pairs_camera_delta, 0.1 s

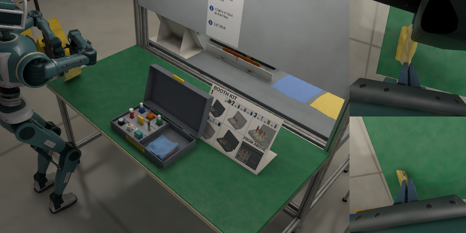R -625 -340 2223, -5 77 63, 74 46 -50, 3. L -692 -293 2167, 8 68 73, 75 44 -49, 3. Base. Camera 2094, 1 -76 -65

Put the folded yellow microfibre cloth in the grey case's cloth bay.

R: position x=+6 y=-19 z=-16 rotation rx=-0.2 ry=+0.8 rz=+0.6 grip=+1 | L: position x=+4 y=-19 z=-14 rotation rx=+0.0 ry=+0.9 rz=+0.7 grip=+1 | base forward=+0 left=+0 turn_left=+0.0
